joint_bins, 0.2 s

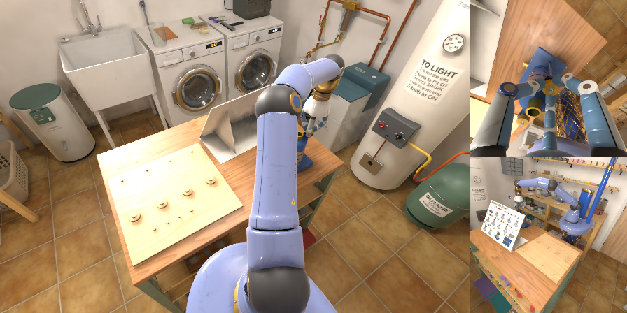R joints 26 56 -50 62 41 78 104, 446 -445 165, 1 1 -100, -99 -11 -1, 19, tips 0 -15 145, 18 5 146, -15 13 146. Torso joints 591. Base. Head -29 49. Camera 9 113 753, 58 -32 -75, -48 -88 0

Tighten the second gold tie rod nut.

128 128 128 128 128 128 128 8 128 127 128 128 128 128 128 127 128 128 128 128 128 128 128
